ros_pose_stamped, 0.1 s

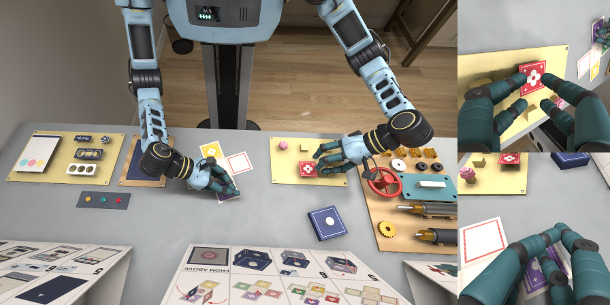R 492 39 834, -1 81 -59, 100 2 0, 0, tips 19 23 123, 19 33 139, -19 10 139, -19 -10 139. L 427 304 860, 1 -61 -80, 0 -80 61, 15, tips 19 16 131, 19 -16 131, -19 -16 131, -19 16 131. Base. Camera 744 50 1445, -50 -3 -87, -6 100 0
right_pose: {position: {x: 0.4919, y: 0.0389, z: 0.8340}, orientation: {x: -0.624, y: -0.636, z: -0.319, w: 0.323}}
right_gripper: {position: 0.0000}
right_thumb: {thumb_x: 0.0186, thumb_y: 0.0234, thumb_z: 0.1230}
right_index: {index_x: 0.0186, index_y: 0.0330, index_z: 0.1391}
right_middle: {middle_x: -0.0186, middle_y: 0.0100, middle_z: 0.1394}
right_ring: {ring_x: -0.0186, ring_y: -0.0100, ring_z: 0.1394}
left_pose: {position: {x: 0.4269, y: 0.3039, z: 0.8603}, orientation: {x: 0.948, y: 0.003, z: 0.006, w: 0.319}}
left_gripper: {position: 0.0152}
left_thumb: {thumb_x: 0.0186, thumb_y: 0.0158, thumb_z: 0.1311}
left_index: {index_x: 0.0186, index_y: -0.0156, index_z: 0.1311}
left_middle: {middle_x: -0.0186, middle_y: -0.0156, middle_z: 0.1311}
left_ring: {ring_x: -0.0186, ring_y: 0.0159, ring_z: 0.1309}
base: {forward: 0.0000, left: 0.0000, turn_left: 0.000}

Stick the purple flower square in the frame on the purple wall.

right_pose: {position: {x: 0.4925, y: 0.0368, z: 0.8443}, orientation: {x: -0.625, y: -0.636, z: -0.318, w: 0.324}}
right_thumb: {thumb_x: 0.0186, thumb_y: 0.0286, thumb_z: 0.1189}
right_index: {index_x: 0.0186, index_y: 0.0215, index_z: 0.1385}
right_middle: {middle_x: -0.0186, middle_y: 0.0104, middle_z: 0.1395}
right_ring: {ring_x: -0.0186, ring_y: -0.0112, ring_z: 0.1394}
left_pose: {position: {x: 0.4276, y: 0.3043, z: 0.8597}, orientation: {x: 0.948, y: 0.003, z: 0.005, w: 0.319}}
left_gripper: {position: 0.0156}
left_thumb: {thumb_x: 0.0186, thumb_y: 0.0166, thumb_z: 0.1316}
left_index: {index_x: 0.0186, index_y: -0.0158, index_z: 0.1316}
left_middle: {middle_x: -0.0186, middle_y: -0.0160, middle_z: 0.1312}
left_ring: {ring_x: -0.0186, ring_y: 0.0162, ring_z: 0.1310}
base: {forward: 0.0001, left: -0.0002, turn_left: 0.000}
